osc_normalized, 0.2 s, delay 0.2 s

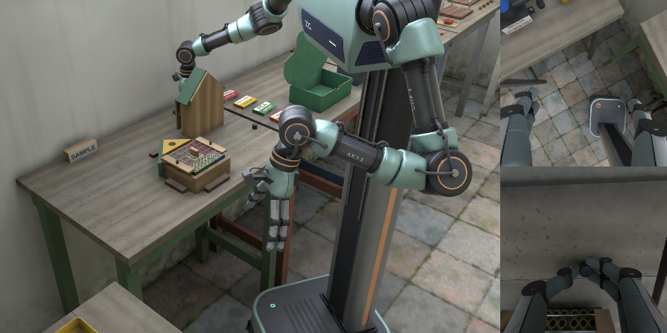R 324 -616 868, 0 1 -100, -85 -53 0, 6, tips 0 -12 144, 12 11 146, -12 11 146. L 386 311 1080, 25 0 -97, 0 -100 0, 126, tips 0 75 145, 12 -74 147, -12 -74 147. Base. Camera 716 1097 1801, -29 -77 -56, -94 34 3

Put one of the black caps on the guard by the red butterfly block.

[0.002, 0.001, 0.037, 0.000, 0.000, 0.000, 1.00, 0.000, -0.007, 0.006, 0.000, 0.006, 0.001, 0.000, 0.006, 0.000, 0.000, 0.000, 0.000, 0.000, 0.000, 0.000, -1.00, 0.000, 0.000, 0.000, 0.000, 0.000, 0.000, 0.000, 0.000, 0.000, 0.000, 0.000, 0.000]
